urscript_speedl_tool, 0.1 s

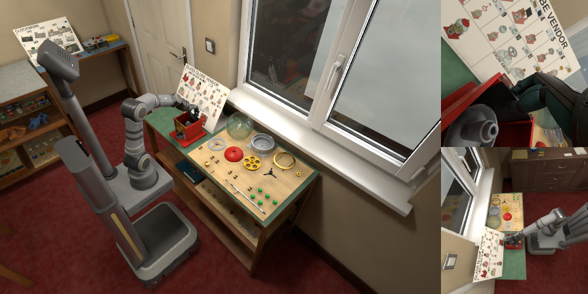R -156 1005 1174, 13 99 -5, 70 -6 71, 3, tips 12 31 105, 20 47 105, 6 47 105. Base. Camera 1920, 0 74 68, 100 0 0

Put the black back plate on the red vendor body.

speedl(in_tool([0.000, 0.000, 0.000, 0.00, 0.00, 0.00]), a=5)
rq_move(232)
set_thumb([-0.001, -0.014, 0.000])
set_index([-0.001, 0.017, -0.001])
set_middle([0.000, 0.017, -0.001])
set_base([0.000, 0.000, 0.00])
